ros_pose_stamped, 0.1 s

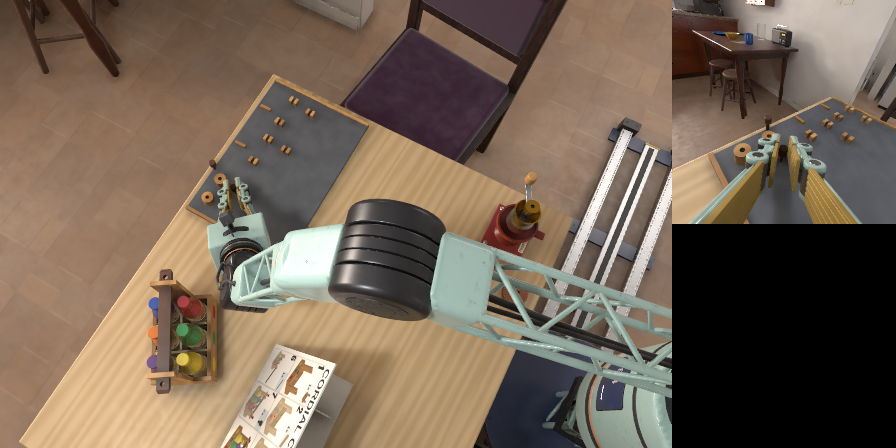R 1059 39 59, 61 -60 -52, -70 -71 1, 14. Base. Camera 585 357 1276, 17 -28 -94, -86 -51 0
pose: {position: {x: 1.0593, y: 0.0388, z: 0.0589}, orientation: {x: 0.807, y: -0.329, z: 0.453, w: 0.189}}
gripper: {position: 0.0145}
base: {forward: 0.0000, left: 0.0000, turn_left: 0.000}

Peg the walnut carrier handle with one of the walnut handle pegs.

pose: {position: {x: 1.0593, y: 0.0388, z: 0.0679}, orientation: {x: 0.807, y: -0.329, z: 0.453, w: 0.189}}
gripper: {position: 0.0003}
base: {forward: 0.0000, left: -0.0001, turn_left: 0.000}
